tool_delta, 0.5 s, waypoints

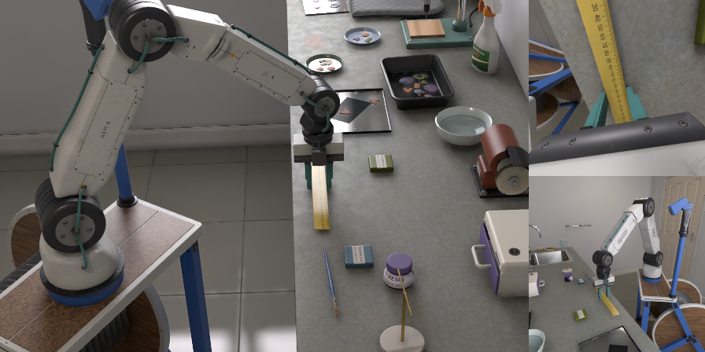R 62 1192 1633, 0 100 0, 100 0 0, 33. Camera 1209, -3 58 81, 100 5 0

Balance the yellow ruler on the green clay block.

R527554462500500500497
